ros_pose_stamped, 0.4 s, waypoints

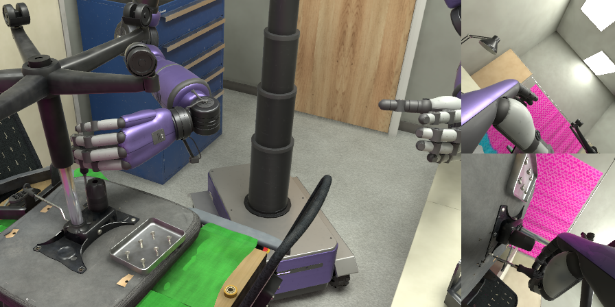R 441 -720 907, -45 -87 -18, 88 -47 11, 26, tips 26 55 217, 37 106 219, 7 109 219, -22 104 212, -48 107 191. L 754 12 1080, -18 -98 10, -96 15 -24, 168, tips 26 18 216, 37 -182 218, 7 -183 219, -22 -184 213, -49 -181 180. Camera 1647 -705 1605, -81 26 -52, 29 96 2
right_pose: {position: {x: 0.4413, y: -0.7202, z: 0.9067}, orientation: {x: 0.677, y: 0.364, z: -0.527, w: 0.363}}
right_gripper: {position: 0.0263}
right_thumb: {thumb_x: 0.0261, thumb_y: 0.0553, thumb_z: 0.2173}
right_index: {index_x: 0.0367, index_y: 0.1064, index_z: 0.2192}
right_middle: {middle_x: 0.0074, middle_y: 0.1094, middle_z: 0.2194}
right_ring: {ring_x: -0.0218, ring_y: 0.1043, ring_z: 0.2121}
right_little: {little_x: -0.0483, little_y: 0.1066, little_z: 0.1909}
left_pose: {position: {x: 0.7538, y: 0.0124, z: 1.0804}, orientation: {x: 0.363, y: -0.564, z: 0.540, w: 0.509}}
left_gripper: {position: 0.1680}
left_thumb: {thumb_x: 0.0263, thumb_y: 0.0185, thumb_z: 0.2162}
left_index: {index_x: 0.0368, index_y: -0.1823, index_z: 0.2183}
left_middle: {middle_x: 0.0070, middle_y: -0.1829, middle_z: 0.2193}
left_ring: {ring_x: -0.0219, ring_y: -0.1840, ring_z: 0.2127}
left_little: {little_x: -0.0491, little_y: -0.1807, little_z: 0.1800}

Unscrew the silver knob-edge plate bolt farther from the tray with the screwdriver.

right_pose: {position: {x: 0.4418, y: -0.7195, z: 0.9129}, orientation: {x: 0.677, y: 0.365, z: -0.527, w: 0.362}}
right_gripper: {position: 0.0116}
right_thumb: {thumb_x: 0.0273, thumb_y: 0.0833, thumb_z: 0.2084}
right_index: {index_x: 0.0359, index_y: 0.0883, index_z: 0.2131}
right_middle: {middle_x: 0.0072, middle_y: 0.1039, middle_z: 0.2170}
right_ring: {ring_x: -0.0208, ring_y: 0.1003, ring_z: 0.2114}
right_little: {little_x: -0.0485, little_y: 0.1073, little_z: 0.1909}
left_pose: {position: {x: 0.7540, y: 0.0121, z: 1.0805}, orientation: {x: 0.363, y: -0.564, z: 0.540, w: 0.509}}
